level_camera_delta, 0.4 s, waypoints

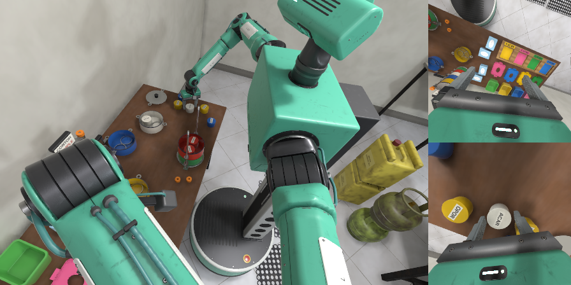R -25 947 1030, 0 100 0, -91 0 -42, 64. L -118 434 111, -1 100 -1, -6 -1 -100, 110. Base. Camera 1747, 11 78 62, 99 -13 0

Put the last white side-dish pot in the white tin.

R500507500500500500500 L501500500500500500500 B500500500
